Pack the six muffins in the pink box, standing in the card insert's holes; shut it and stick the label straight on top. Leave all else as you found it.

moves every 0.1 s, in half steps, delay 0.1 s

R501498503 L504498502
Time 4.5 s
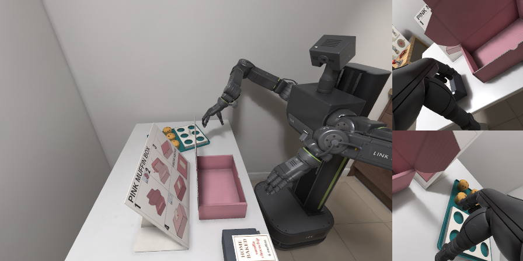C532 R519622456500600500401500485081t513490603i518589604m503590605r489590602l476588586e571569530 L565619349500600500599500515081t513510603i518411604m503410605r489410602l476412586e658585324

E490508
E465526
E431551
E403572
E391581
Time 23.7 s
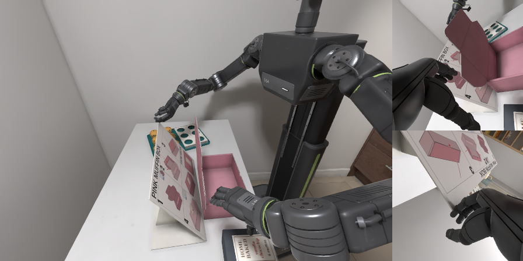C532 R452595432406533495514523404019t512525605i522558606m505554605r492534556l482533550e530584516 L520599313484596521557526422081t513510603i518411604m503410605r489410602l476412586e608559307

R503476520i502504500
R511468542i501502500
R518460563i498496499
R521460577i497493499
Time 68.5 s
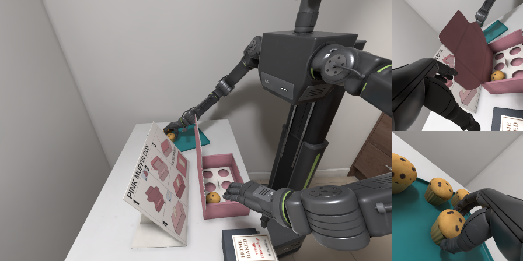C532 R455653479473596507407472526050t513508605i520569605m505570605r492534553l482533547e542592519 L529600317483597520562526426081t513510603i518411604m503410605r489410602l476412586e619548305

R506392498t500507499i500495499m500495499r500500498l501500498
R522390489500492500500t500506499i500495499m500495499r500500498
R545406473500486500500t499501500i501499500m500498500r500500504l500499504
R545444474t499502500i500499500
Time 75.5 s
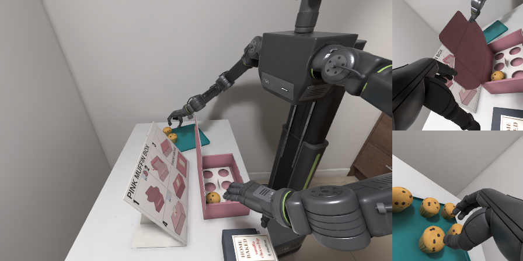C532 R464632473473596507407472525037t513515604i520564605m505564605r492534553l482533547e543587526 L529600317483597520562526426081t513510603i518411604m503410605r489410602l476412586e619548305

Rr500500502l501499503
Rt500499500i500501500m500501500
R498502504504496498500t500493500i500506500m500507500l500500501
R494508508508492496500t500488500i500512500m500512500
R488514510512486492500t500485500i500515500m500515500
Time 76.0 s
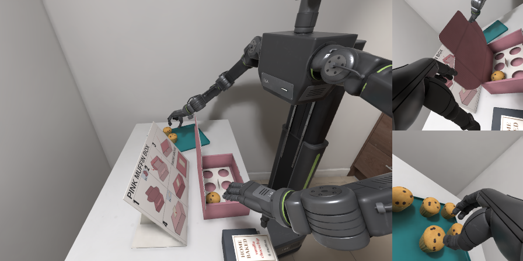C532 R464632473474596508407472524044t513511604i520568605m505568605r492534555l482533550e543587526 L529600317483597520562526426081t513510603i518411604m503410605r489410602l476412586e619548305

R488518512514484490500
R486518512516484491500
R488518512516484491500
R488518512516484491500
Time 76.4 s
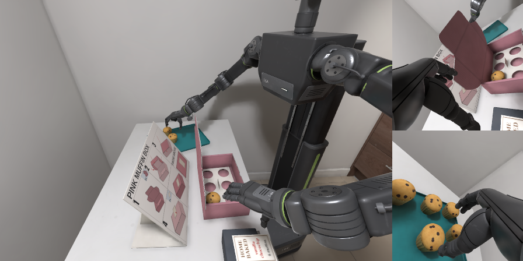C532 R462635475477596514404476514070t513498604i520581605m505580605r492534555l482533550e541586525 L529600317483597520562526426081t513510603i518411604m503410605r489410602l476412586e619548305

R488518512516482491500
R486518512516484491500
R488520512516484491500
R490528510512486492500
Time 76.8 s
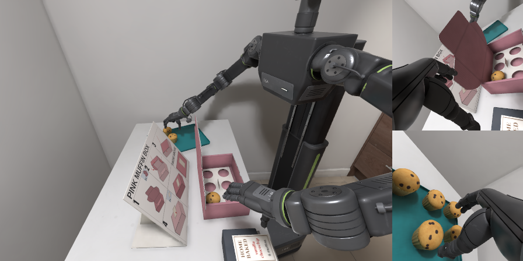C532 R460638477481596521402480502070t513498604i520581605m505580605r492534555l482533550e538585525 L529600317483597520562526426081t513510603i518411604m503410605r489410602l476412586e619548305

R494540508508490494500
R498552504504494498500
R500560502
R502564502
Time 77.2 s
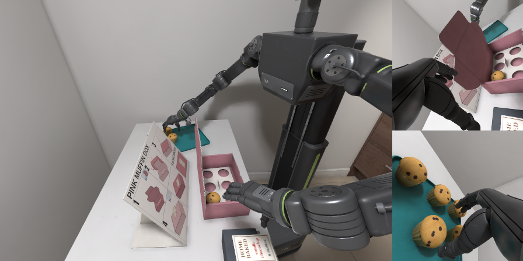C532 R458645478483595525401483496070t513498604i520581605m505580605r492534555l482533550e538587522 L529600317483597520562526426081t513510603i518411604m503410605r489410602l476412586e619548305

R502564502
R502550502
R502528500
hold
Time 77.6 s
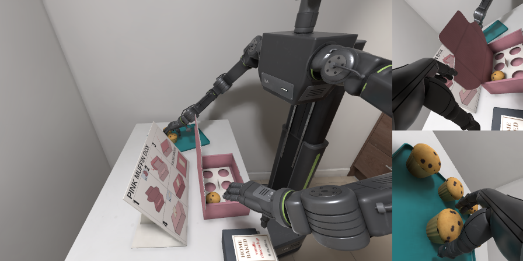C532 R458655478483595525401483496070t513498604i520581605m505580605r492534555l482533550e539590519 L529600317483597520562526426081t513510603i518411604m503410605r489410602l476412586e619548305

hold
hold
Rt500505500i500496500m500496500
Rt500511500i500491500m500491500
Rt500513500i500488500m500488500
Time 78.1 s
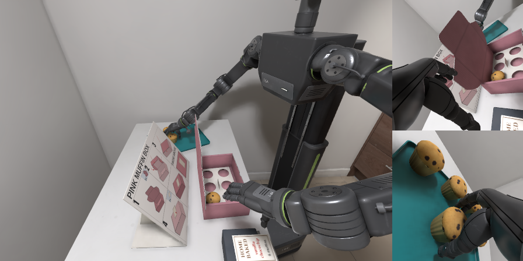C532 R458656478483595525402483496065t513501604i520578605m505578605r492534555l482533550e539590519 L529600317483597520562526426081t513510603i518411604m503410605r489410602l476412586e619548305

Rt500512500i500489500m500488500
Rt500502500i500501500m500501500
Rt500507500i500501500m500500499r500500499l501500499
Rt500508500r500500497l501500498
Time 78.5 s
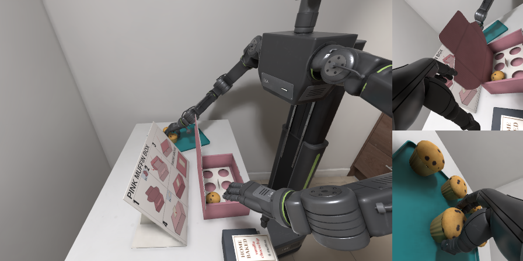C532 R458656478482595525402483496053t513507604i520572606m505572606r492534555l482533550e539590519 L529600317483597520562526426081t513510603i518411604m503410605r489410602l476412586e619548305

Rt500508500i500496500m500496499
Ri499494500m500494500l500500498
Rr500500498l500500498
Rr500500498
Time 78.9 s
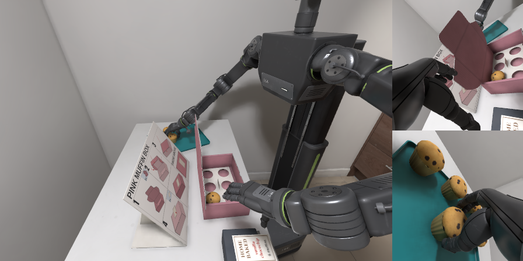C532 R458656478483595525402483496051t512509605i520572605m505572605r492534552l482533547e539590519 L529600317483597520562526426081t513510603i518411604m503410605r489410602l476412586e619548305

Ri500497500r500500498l500500498
hold
Rt501507500r499501498l500501498
Rt501508499i500496499
R502478502e492488510
R502450502
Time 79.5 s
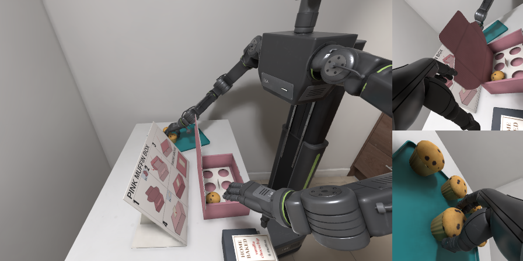C532 R458656478483595525402483496049t513510605i520571605m505571606r491535549l482534544e539590519 L529600317483597520562526426081t513510603i518411604m503410605r489410602l476412586e619548305

R502412502
R504384498
R523388485
R549414464
